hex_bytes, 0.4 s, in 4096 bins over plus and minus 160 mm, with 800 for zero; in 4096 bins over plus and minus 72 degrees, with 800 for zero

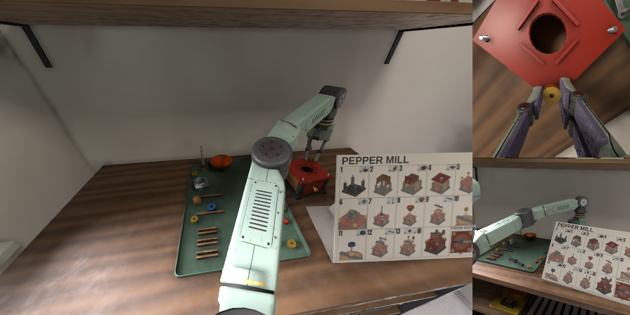R 330 381 570, 0 100 0, -82 0 58, 23. Base. Camera 494, 0 57 82, 100 0 0

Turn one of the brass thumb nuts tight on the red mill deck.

80880B8027FE802481B5F800800800
